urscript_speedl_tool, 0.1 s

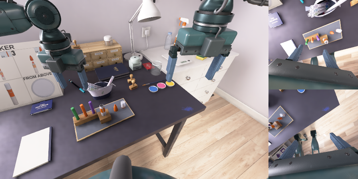R 159 183 272, 0 100 0, 100 0 9, 110. L -209 248 312, 0 100 0, 100 0 -9, 69. Base. Camera 1194, 0 65 76, 100 0 0

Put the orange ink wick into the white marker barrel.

speedl(in_tool([0.000, 0.000, 0.000, 0.00, 0.00, 0.00]), a=5) # right
rq_move(0) # right
speedl(in_tool([0.007, -0.058, 0.142, 0.00, -0.02, 0.47]), a=5) # left
rq_move(186) # left
set_base([0.000, 0.000, 0.00])
